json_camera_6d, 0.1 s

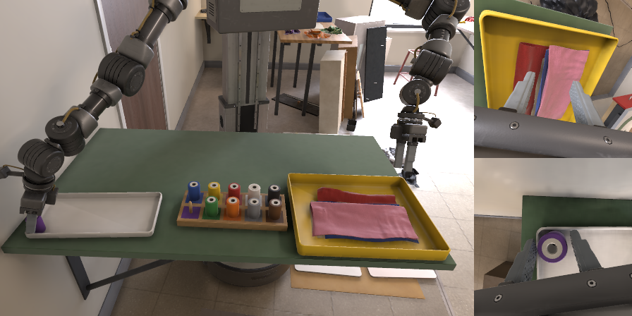R -547 169 853, -37 82 44, -24 -54 81, 47. L 485 22 927, -9 99 13, -3 13 -99, 50. Base. Camera 664, 1 -83 -55
{"right": {"position": [-0.547, 0.169, 0.853], "rotation": [-0.897, -0.196, -0.396, -0.237, -0.543, 0.806], "gripper": 0.047}, "left": {"position": [0.485, 0.022, 0.927], "rotation": [0.996, 0.092, -0.022, -0.034, 0.131, -0.991], "gripper": 0.050}, "base": [0.000, 0.000, 0.000]}

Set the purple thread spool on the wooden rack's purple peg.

{"right": {"position": [-0.546, 0.169, 0.853], "rotation": [-0.897, -0.195, -0.396, -0.238, -0.543, 0.806], "gripper": 0.047}, "left": {"position": [0.485, 0.022, 0.927], "rotation": [0.996, 0.092, -0.022, -0.034, 0.131, -0.991], "gripper": 0.050}, "base": [0.000, 0.000, 0.000]}
